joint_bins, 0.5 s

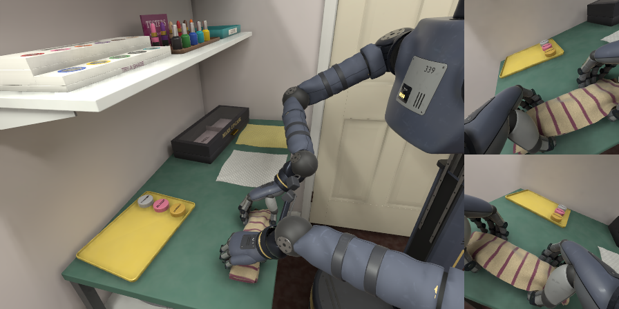R joints 63 8 -101 91 18 -75 121, 510 91 478, 11 29 -95, 97 -25 4, 59, tips 15 9 124, 21 82 125, 4 84 125, -12 86 122, -28 86 109. L joints 36 53 -59 98 50 -38 37, 541 203 478, -2 -29 -96, -97 22 -4, 62, tips 15 -8 125, 21 -86 126, 4 -85 126, -12 -87 122, -27 -83 110. Torso joints 729. Base. Camera 524 623 1021, 8 -86 -50, -100 -6 -6

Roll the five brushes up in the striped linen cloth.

124 128 121 134 101 122 151 116 129 135 127 128 123 128 128 123 127 128 120 128 128 119 128 118 134 133 134 123 144 134 131 128 125 127 128 136 127 128 133 128 127 139 128 128 135 128 127 128 128 128
